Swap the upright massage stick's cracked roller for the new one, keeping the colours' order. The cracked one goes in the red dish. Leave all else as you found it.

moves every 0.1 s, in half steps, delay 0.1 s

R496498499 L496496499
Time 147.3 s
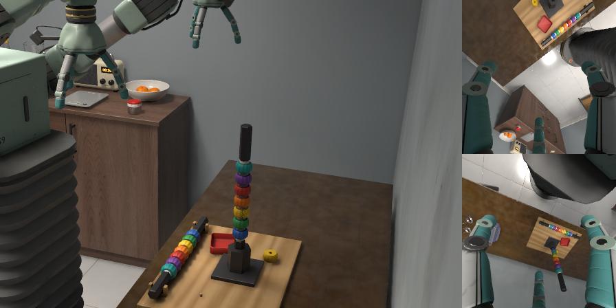C523 R424595551500600500539500592142t500418647i571541647m429541647e397547487 L484586666500600500462500408142t500582647i571459647m429459647e452552608

B500503500
B501511500
B502522500
B503533500
B504542500
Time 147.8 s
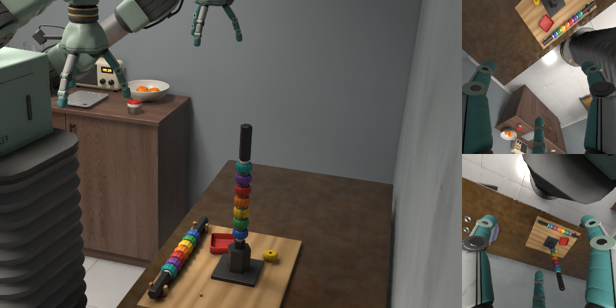C523 R426594554500600501539499592142t500418647i571541647m429541647e399547491 L486585669500600501462501408142t500582647i571459647m429459647e454552612

L505506515 B505549500
B505554500
B506557500
B506557500
B505554500
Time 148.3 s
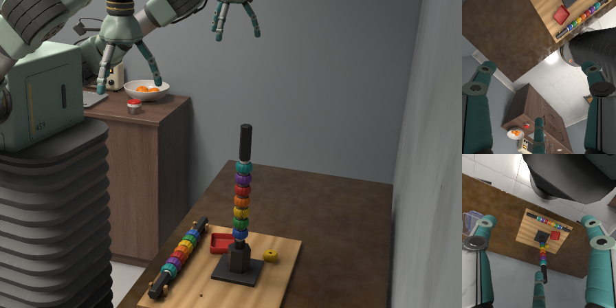C523 R440595581499600500539500592142t500418647i571541647m429541647e412547515 L501586696500600500462500408142t500582647i571459647m429459647e467552636

B504550500
B504543500
B503535500
B502525500
B501514500
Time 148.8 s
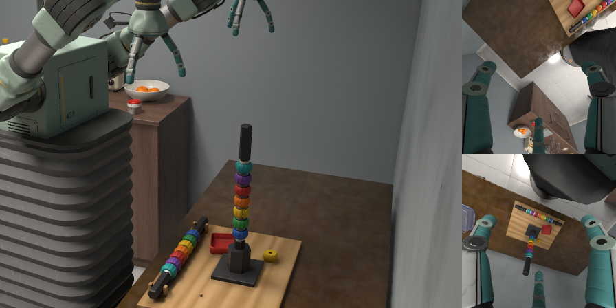C523 R451595603499600500539500592142t500418647i571541647m429541647e423547536 L512586717500600500462500408142t500582647i571459647m429459647e478552658

hold
hold
hold
hold
hold
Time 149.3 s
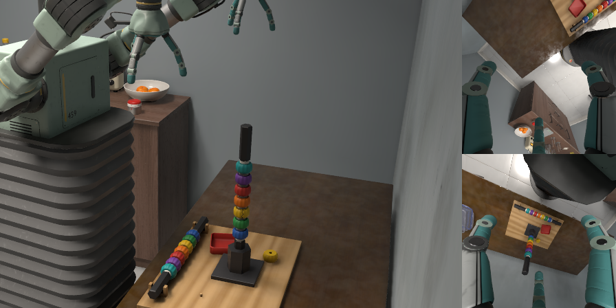C523 R451594602500600501539500592142t500418647i571541647m429541647e424547539 L512585717500600500462500408142t500582647i571459647m429459647e480552660

hold
hold
hold
hold
hold
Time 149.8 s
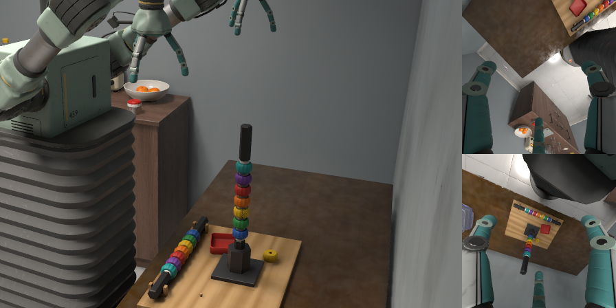C523 R452595604499600500539500592142t500418647i571541647m429541647e425547540 L513586719500600500462500408142t500582647i571459647m429459647e480552661

hold
hold
hold
L494498501
L482498499505496505500
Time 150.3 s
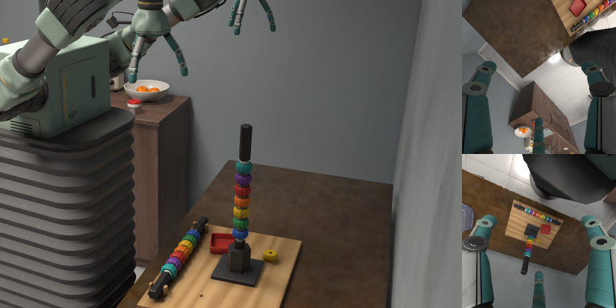C523 R452595604499600500539500592142t500418647i571541647m429541647e425547540 L512586718500600500462500408142t500582647i571459647m429459647e480552661

R495498497 L457496498513490516500
L424494495523480528500
L393488491533472539500
L362480480539464550500
L339468464544458555500e505560412
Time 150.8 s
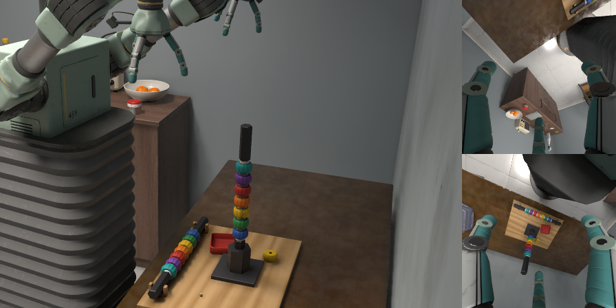C523 R452595604499600500539500592142t500418647i571541647m429541647e425547540 L499585718483598513472508404142t500582647i571459647m429459647e480555655

L325456444545454559500e499570405
L322448422543452559500
L329446409538454556500
L346450401533458551500
L370458407526464542500
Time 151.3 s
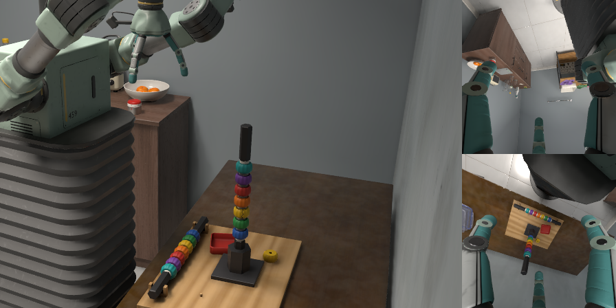C523 R452595603499600500539500592142t500418647i571541647m429541647e425547540 L463576705440575527496531405142t500582647i571459647m429459647e479568636

L401468422518470533500
L434478447512478522500
L463488472506488513500
hold
hold
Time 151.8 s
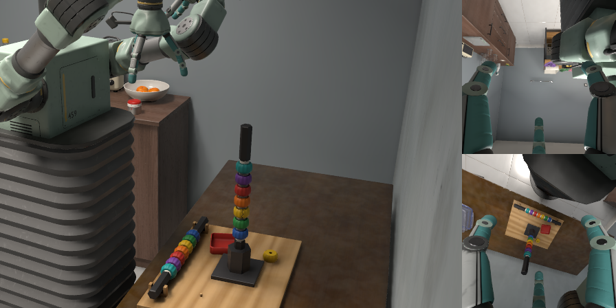C523 R452595603500600500539500592142t500418647i571541647m429541647e425547540 L446570692423559524505542410142t500582647i571459647m429459647e477577625

L496498501
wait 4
L494496501
hold
hold
hold
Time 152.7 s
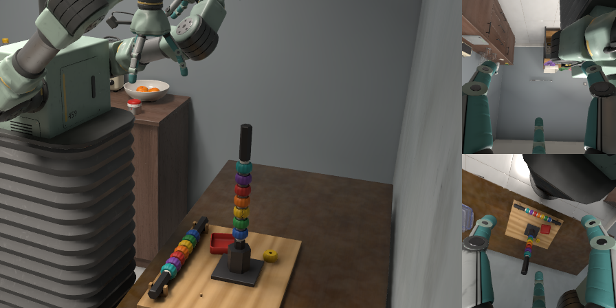C523 R452595603499600500539500592142t500418647i571541647m429541647e425547540 L446570692423559523505542409142t500582647i571459647m429459647e476577625

L488494514490496512500t500497500i498501500m502501500e525510526
L479488528480490524500t500489500i490506500m510506500e551522556
L470480536468484534500t500488500i490506500m510506500e565526580
L465472533462480537500t500490500i490506500m510506500
L462464517458474536500t500493500i491505500m509505500
R498498500t500504500i497498500m503498500 L461458497455470534500t500494500i490506500m510505500
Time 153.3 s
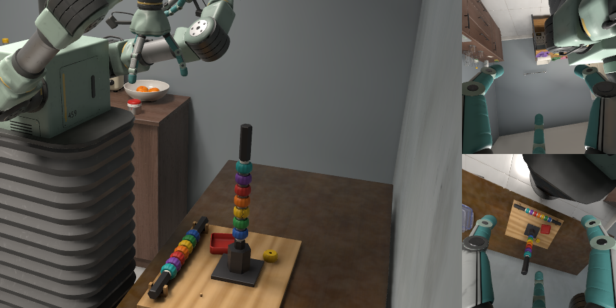C523 R452595603499600500539500592142t500418647i571541647m429541647e425547540 L441567696413548509506529404124t500570647i560465647m440465647e485580636

R509500496t500512500i490494500m510494500 L464454472456466526500t500495500i490505500m510505500
R527506493500498500500i490494500m510494500 L475454450455464520500t500494500i491505500m509506500
R557514488t500510499i491495499m509495499 L491458424455460512500t500493500i490506500m509506500
R583522485500494500500t500507499i491495499m509495499 L508464407456456506500t500492500i490506500m510506500
R603526484500492500500t500506500i490495500m510495500 L524478398460456495500t500492500i490506500m510506500e542580555
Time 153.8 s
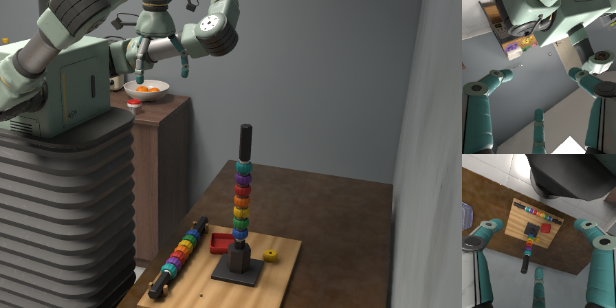C523 R456596603499600500538500593123t500430647i560535647m440535647e426548541 L436558689408528474526499404096t500560647i547473647m453473647e490579646

R613528482500490498500t500505500i489494500m511494500 L538494396465458488500t500492500i490506500m510506500e551610580
R615528484500490498500t500506500i489494500m511494500 L549512398472462479500t500492500i495503500m509505500e550626599
R617530483500490498500t500507500i490494500m510494500 L558528402477466474500t500492500i495503500m505503500e539622607
R615530482500490498500t500508500i490494500m510494500 L563542408482470469500t500489500i496502500m503502500e529616617
R614530480500490498500t500509500i490494500m510494500 L568554413486472466500t500499499i498501499m502501499e517608619
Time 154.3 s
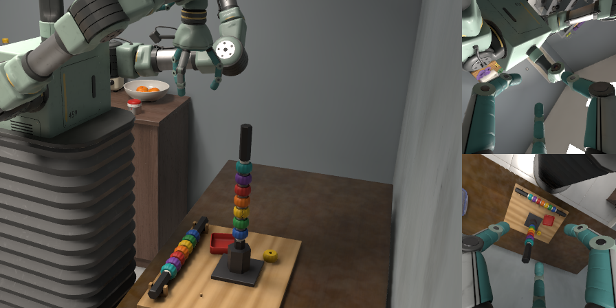C523 R480602600499600500532500595093t500440646i545526646m455526646e434553547 L445557667422525443551473418069t500548647i535480647m466481647e499598661

R614528480499490496500t500509500i490494500m510494500 L569564423489476461500t500489498i484509495m516509495
R610528480499490496500t500509500i490494500m510494500 L569572433493482459500t500496500i499501500m501500500
R595530483t500511500i490494500m509494500 L571582445496488456500e490568624
R575532487500494498500t500512500i496497500m504497500 L573590452500492453500t500499501e482558629
R547536492t500512500i496498500m504498500 L571594463502496453500e477546622
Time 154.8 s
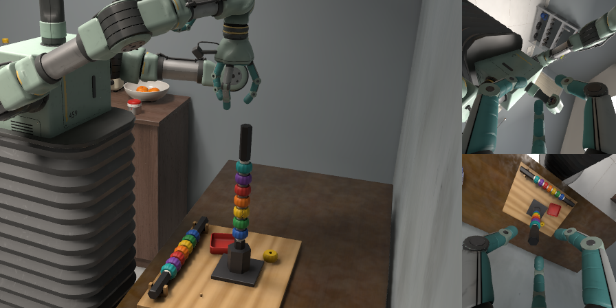C523 R504608596500600500525500597062t500454646i531518647m469518647e444560560 L461571651441539430553453429053t500538646i529484646m472484646e501616684

R524534496i499500500m501500500 L566596472504500453500e474534606
R508524497t500509498i485491495m515491495 L562598481508504452500e474524592
Rt500502500i499499500m501499500 L559600487510510452500e473514586
Rt500510498i489493496m512493496 L556602496513516449500e472502582
Rt500500501i506504502m494504502 L556602504515520449500e470494583
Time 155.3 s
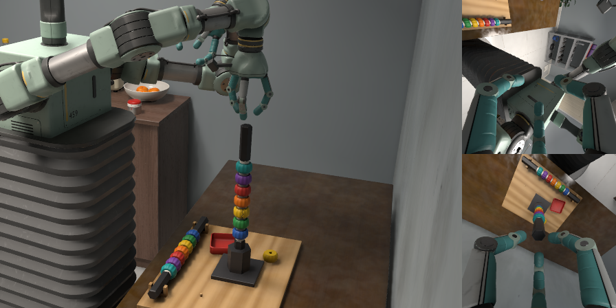C523 R512615595500600500523500597037t500469645i521512644m479512644e448566563 L476593645457559432534440427057t500537647i532482647m468482647e496623706

L555602513519526448500e471484576
L552600519521530449500e475478563
L549594524524536451500
L545584526526538455500
R493498497 L542572529527538457500
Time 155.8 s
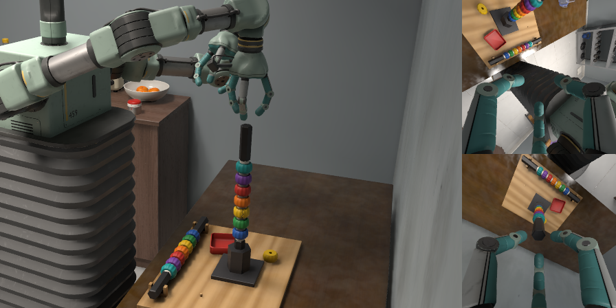C523 R512615595500600500524500597045t500469646i526515646m474515646e448566563 L489615648471581448497445416057t500537647i532482647m468482647e490621721

L540562531527540461500
L539552536530540462500
L539544538532542464500
L540534540534540463500
L540524542536540465500
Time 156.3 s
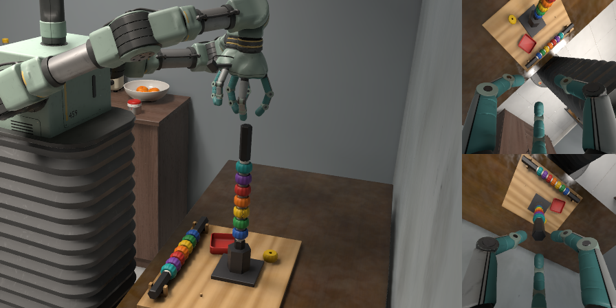C523 R511615595500600500524500597046t500469646i526516646m473516646e448566563 L499629656485595473459470414057t500537647i532482647m468482647e488611727

L542510543539540467500
L541500546539538471500
L538492544538534473500e492428501
L531488539533526478500e492436499
L521488525522516486500e494454499
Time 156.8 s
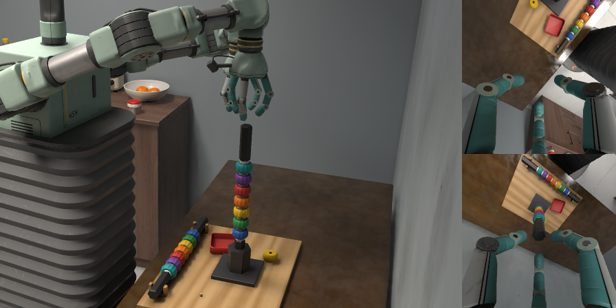C523 R511615595500600500524500597046t500469646i526516646m473516646e448566563 L508633666504600502433504426057t500537647i532482647m468482647e487598728

L508492513e497474496
Le500490498
hold
hold
hold
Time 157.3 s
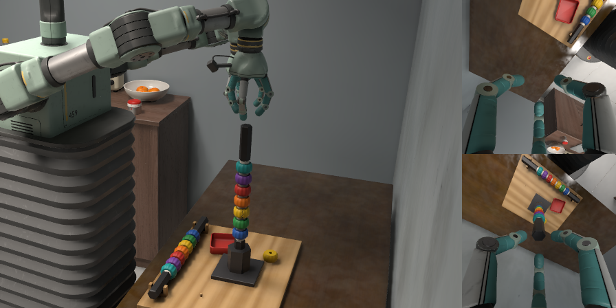C523 R511615595500600500524500597046t500469646i526516646m473516646e448566563 L512632670511599511429515432057t500537647i532482647m468482647e486592728

hold
R493498497 L495496497
R491496496
L495496495
R491496497
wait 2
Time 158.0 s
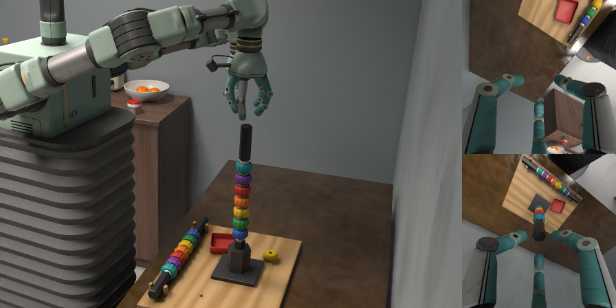C523 R511615594500600500524500597046t500469646i526516646m473516646e448565562 L511632669511599511429515432057t500537647i532482647m468482647e486592728

hold
R498510498500502500500
R502524500500504500500
R504536499500506500500
R502542500
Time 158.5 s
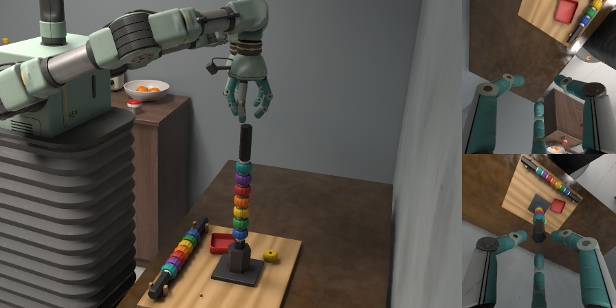C523 R511617595500600500525500597046t500469646i526516646m473516646e448566562 L511632669511599511429515432057t500537647i532482647m468482647e486592728

R500544498
R498544498
R496540499
R496534499
R496520499
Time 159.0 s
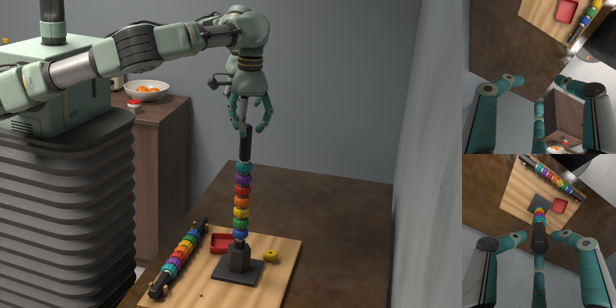C523 R512626595500600500526500596046t500469646i526516646m473516646e450571560 L511632669511599511429515432057t500537647i532482647m468482647e486592728

hold
hold
Rt500504500i497498500m503498500
Ri496497500m504498500
Rt500505500m504498500
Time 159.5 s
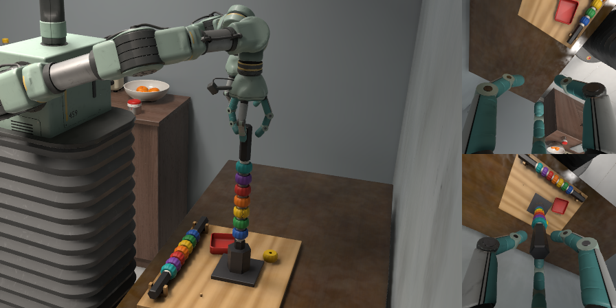C523 R512629595500600500526500596043t500471646i525515646m474515646e451573559 L511632669511599511429515432057t500537647i532482647m468482647e486592728

Rt500505500i496498500m504498500
Rt500504500i496498500m504498500
Rt500505500i496498500m504498500
Rt500504500i496498500m504497500
Rt500504500i496498500m504497500
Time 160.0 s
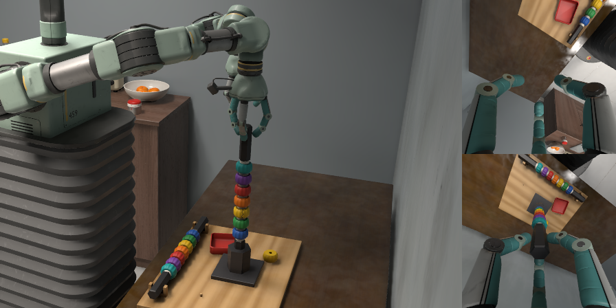C523 R512629595500600500526500596031t500477646i520512646m480512646e451573559 L511632669511599511429515432057t500537647i532482647m468482647e486592728

Rt500505500i496498500m504497500
Ri496497500m504498500
Rt500501499i499499499m501499499
Rt500506497i491494495m509495495
Rt500513493i483490490m517490490
Rt500517492i479488487m521488487
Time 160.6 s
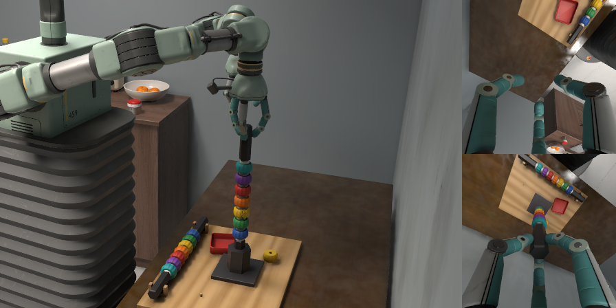C523 R512628595500600500526500596023t500481646i517510647m483510646e451573559 L511632669511599511429515432057t500537647i532482647m468482647e486592728

hold
R494496499
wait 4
R496496499
hold
R496494499
hold
hold
R496494499500478500500
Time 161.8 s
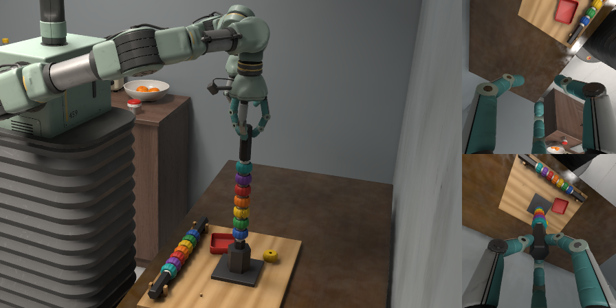C523 R512629595500600500526500596020t500482646i516509646m484509646e451573559 L511632669511599511429515432057t500537647i532482647m468482647e486592728

R496494499500454500500
R496494499500434500500
R496494499500424500500
R496494499500402500500i483486489m523492488
R496494499500380500500i486484489m525495488
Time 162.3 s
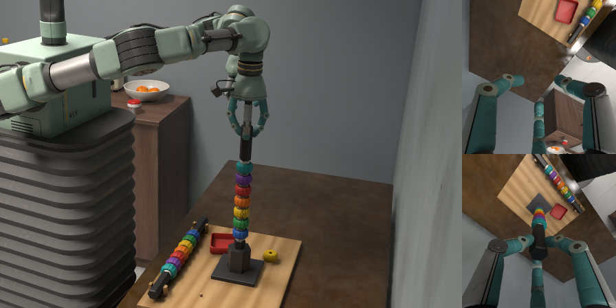C523 R512629595500600500495500600021t500482646i512512645m481506646e450573559 L511632669511599511429515432057t500537647i532482647m468482647e486592728

R496494499502362500500t500515492i488482489
R496494499502354500500
R495496497500352500500
R495496497500352498500i481487488m521490488
R493496497500352500500 L496496499
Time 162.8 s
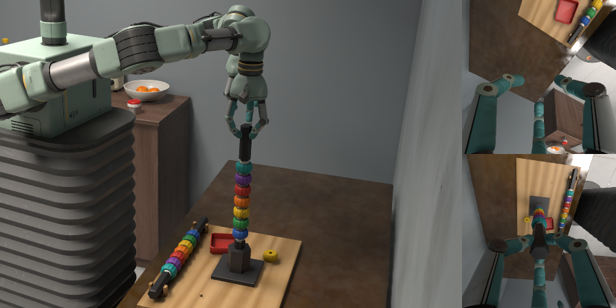C523 R512628595500600500416499554020t500483646i517508646m485510646e450572559 L512632669511599511429515432057t500537647i532482647m468482647e486592728

R493496497500352500500
R495496497500352500500i479488487m520489488
R495496497500352500500
R496496499500352500500
R496496499500352500500
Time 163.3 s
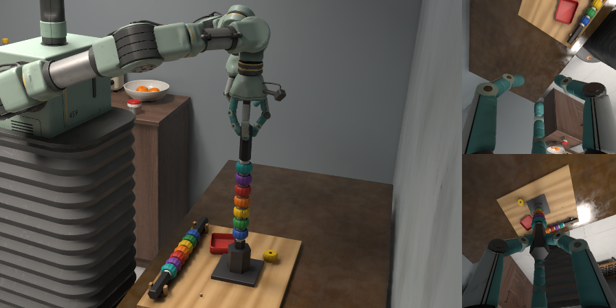C523 R512628594500600500412500452020t500482646i517509646m485509646e450571560 L512632669511599511429515432057t500537647i532482647m468482647e486592728

R496494499502352500500
R496494499502352500500
R496496499500352500500
R496496499500352498500
R496496499500352498500
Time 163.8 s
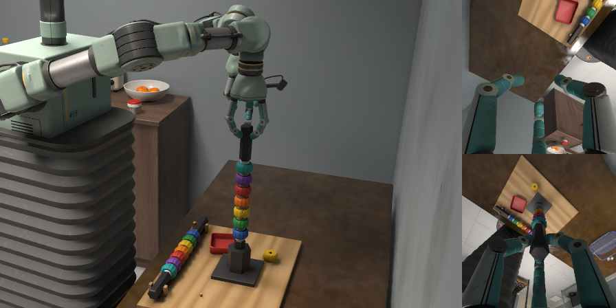C523 R512628594500600500500500400020t500482646i517509646m485509646e450571560 L512632669511599511429515432057t500537647i532482647m468482647e486592728

R496494499500352500500
R496496499500352500500
R496496499500360500500t500512495i484491492m515492492
R496496499500400500500t500504499i494497498m505497498
R496496499500446500500t500499500i501500500m499500500
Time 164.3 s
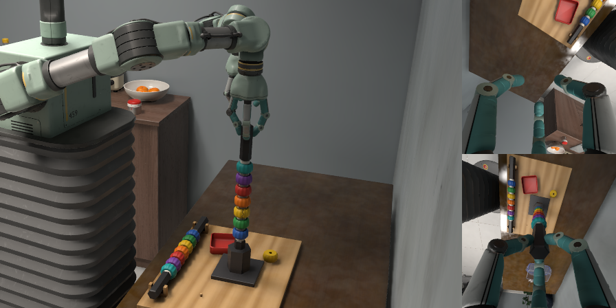C523 R512628595500600500587500451020t500482646i517509646m485509646e450570560 L512632669511599511429515432057t500537647i532482647m468482647e486592728

R494496499500480500500t500498500i502501500m498501500
Rt500497499i503501499m498502499
Rt500496499i503502499m497502499
R496498499t500494500i505503500m495503500
hold
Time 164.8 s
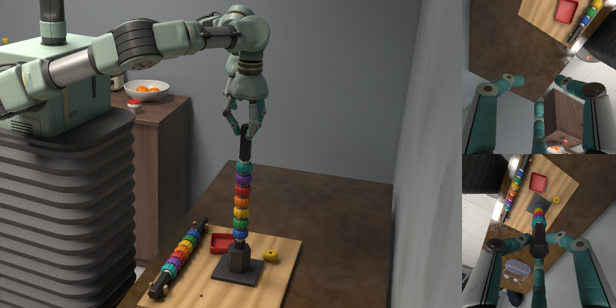C523 R512628595500600500596500473027t500478646i519510646m482511646e450570560 L512632669511599511429515432057t500537647i532482647m468482647e486592728

hold
hold
hold
Rm499500500
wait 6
R496498499500548500500
R496498499500598500500
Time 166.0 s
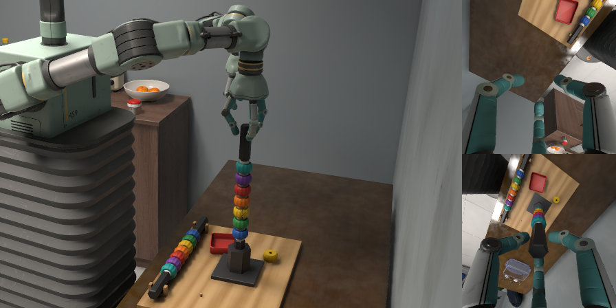C523 R512628595500600500596500473037t500474646i523513646m477513646e450570561 L512632669511599511429515432057t500537647i532482647m468482647e486592728

R496500499500636500500
R496498499500646500500
R496498499500650500500
R494498499500650500500
R494498499500652500500
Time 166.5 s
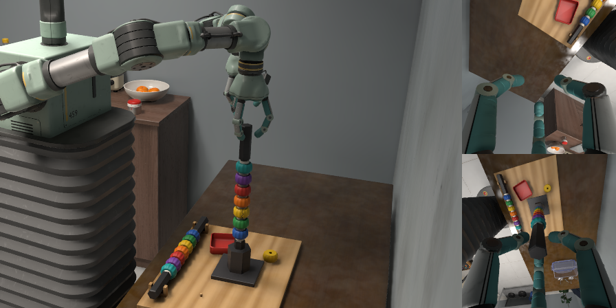C523 R512628595500600500552500415037t500474646i523513646m477513646e450570561 L512632669511599511429515432057t500537647i532482647m468482647e486592728

R494498499500652498500
R496498499500652498500e506514501
R496498499500652498500
R494498501500652500500
R494496501500652500500
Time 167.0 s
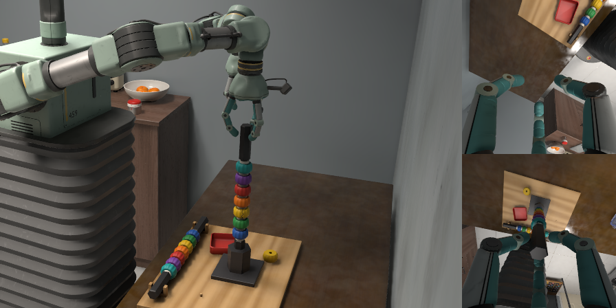C523 R512628595500600500439500421037t500474646i523513646m477513646e450571560 L512632669511599511429515432057t500537647i532482647m468482647e486592728

R494496501500652500500
R494498499500650500500
R496498499500650500500
R496498499500650500500
R496498499500652500500
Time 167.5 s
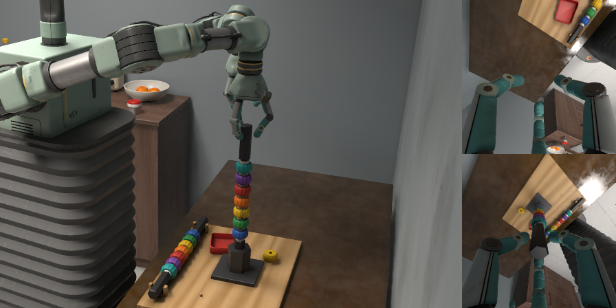C523 R512628595500600500402500519037t500474646i523513646m477513646e450572560 L512632669511599511429515432057t500537647i532482647m468482647e486592728

R496498499500652500500
R496498499500652500500
R496498499500652500500
R496498499500652500500
R494498499500652500500t500503500i497499500m503499500
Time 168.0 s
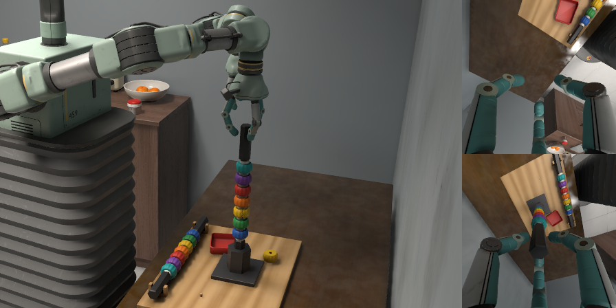C523 R512628595500600500472500596037t500474646i523513646m477513646e450572560 L512632669511599511429515432057t500537647i532482647m468482647e486592728

R494498499500652500500t500504500i496498500m504498500
R496498499500644500500t500504500
R496498499500604500500t500504500i496498500m503498500
Rt500504500i496498500m504498500
Rt500504500i496498500
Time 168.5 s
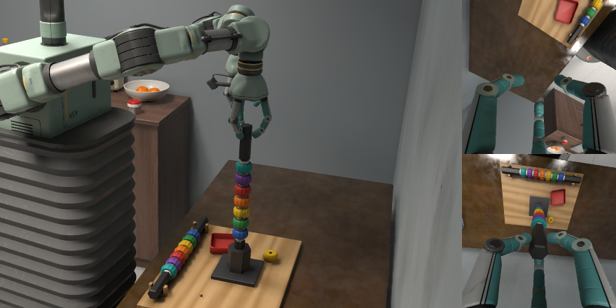C523 R512628595500600500568500573029t500478646i520511646m481511646e451573559 L512632669511599511429515432057t500537647i532482647m468482647e486592728

R496498499500496500500t500504500i496498500m504498500
R496498499500452500500t500499500i499499500m499500500
R496498499500404500500t500504498i494497497m506496497
R496498499500368498500t500509496i489493494m512493494
R496496499500354498500t500514494i485490491m517491491
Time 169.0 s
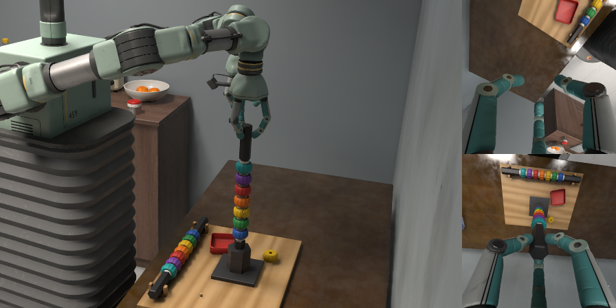C523 R512628595499600500557500582024t500480647i516510647m482510647e451573560 L512632669511599511429515432057t500537647i532482647m468482647e486592728

R496496499500350500500
R496496499500348500500m516492492
R496496499500348500500
R496496499500348500500
R496496499500348500500
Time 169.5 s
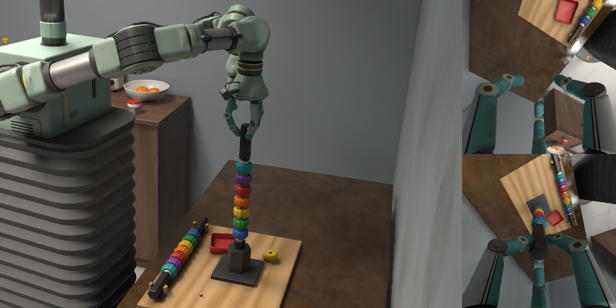C523 R512628595500600500455500589021t500482646i516509646m484509646e450572560 L512632669511599511429515432057t500537647i532482647m468482647e486592728

R494496499500348500500
R494496499502348500500
R496496499500348500500
R496496499500350500500
R496496499500350500500
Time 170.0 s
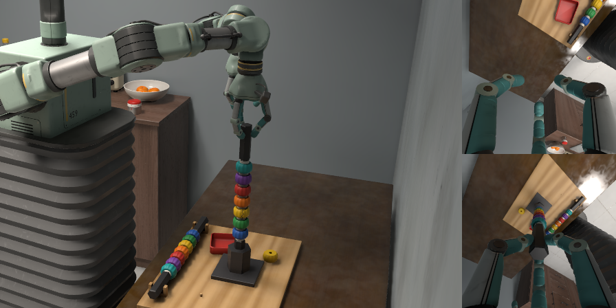C523 R512628595500600500400500500021t500482646i516509646m484509646e450571560 L512632669511599511429515432057t500537647i532482647m468482647e486592728

R494496499500348500500
R494496499502348500500
R494496499500348500500
R496496499500348500500
R496496499500348500500
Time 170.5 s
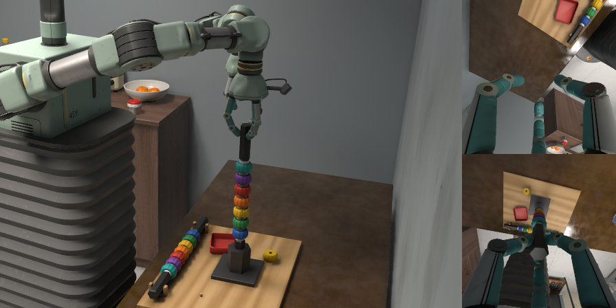C523 R512628595500600500454500411021t500482646i516509646m484509646e450570560 L512632669511599511429515432057t500537647i532482647m468482647e486592728

R496496499500348500500
R496496499500348500500
R496496499500348500500
R496496499500348500500
R496496499500356500500t500509496i490492494m512494494
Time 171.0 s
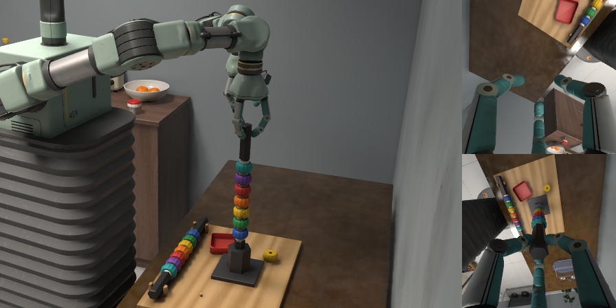C523 R512628595500600500559500419021t500482646i516509646m484509646e450570561 L512632669511599511429515432057t500537647i532482647m468482647e486592728

R496496499500398500500t500503498i496497498m504498498
R494496499500444500500t500499500i501500500m499500500
Rt500498500i502501500m498501500
Rt500497500i503502500m498502500
Rt500496500i503502500m497502500
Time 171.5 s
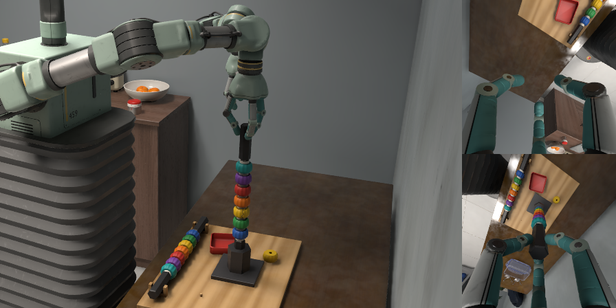C523 R512628595500600500596500473025t500480646i517510646m482510646e449570561 L512632669511599511429515432057t500537647i532482647m468482647e486592728

Rt500494500i505503500m495503500
Rm496502500
hold
hold
hold
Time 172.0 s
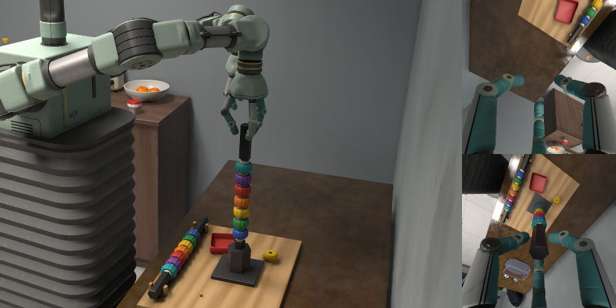C523 R512628595500600500596500474037t500473646i523513646m477513646e449570561 L512632669511599511429515432057t500537647i532482647m468482647e486592728

hold
R496498499500550500500i501500500
R496498499500600500500
R496498499500638500500
R496498499500650500500
R496498499500654498500
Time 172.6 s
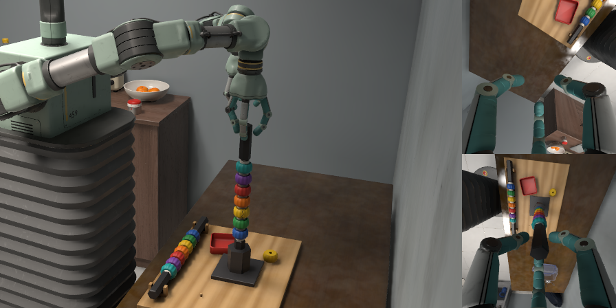C523 R512628595499600500569500427038t500473646i523513646m477513646e450570561 L512632669511599511429515432057t500537647i532482647m468482647e486592728

R496498499500654498500
R495498497500654498500e506512499
R495496497502654500500
R496498499502654500500
R496498499500654500500
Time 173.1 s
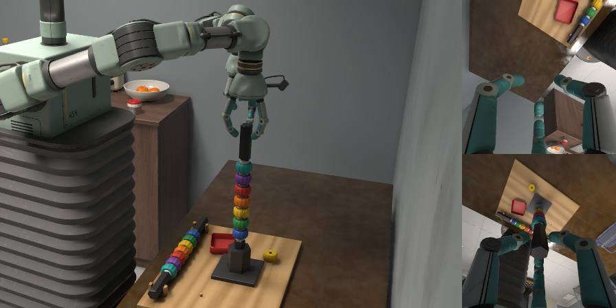C523 R512628595500600500465500406038t500473646i523514646m477513646e450570560 L512632669511599511429515432057t500537647i532482647m468482647e486592728

R496498499500654500500
R494498499500654500500
R494498499500654500500
R496498499500654500500
R496498499500656500500
